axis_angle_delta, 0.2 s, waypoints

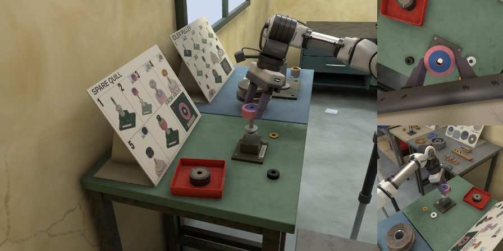R 681 149 141, 32 11 -94, 32 -95 0, 55. Camera 820 976 545, 4 -88 -47, -100 -2 -6

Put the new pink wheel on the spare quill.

position: 0.0 0.0 -2.0; gripper: 4.5
